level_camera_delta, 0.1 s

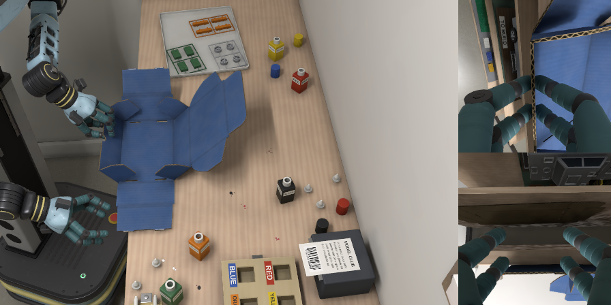R -309 1109 706, 87 50 5, -6 0 100, 59, tips 18 -38 131, 19 38 131, -19 37 131, -19 -38 131. L -314 1039 954, 58 81 2, 81 -58 3, 0, tips 19 5 130, 19 -8 130, -19 -6 131, -19 6 130. Base. Camera 1903, 0 77 64, 100 0 0

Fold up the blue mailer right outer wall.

R520505503500500501501t500500500i500500500m500500500r500500500 L500500500500500500500t500482490i500530479m500534474r500468476 B500500500
